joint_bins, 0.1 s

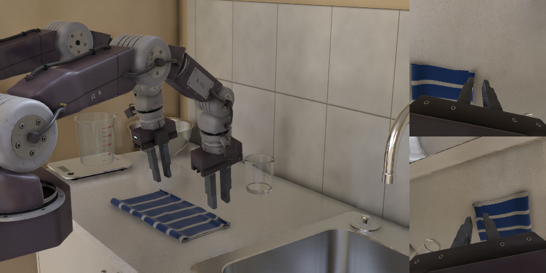R joints -18 69 54 9 45 -77, 593 14 68, 18 17 -97, -98 2 -18, 27. L joints 10 68 58 2 44 -102, 600 279 54, 17 0 -98, 98 1 17, 22. Torso joints 801. Camera -185 -1023 575, 56 79 -26, 81 -58 0

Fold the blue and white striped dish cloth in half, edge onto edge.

128 128 128 128 128 128 63 127 132 126 127 125 133 51 128
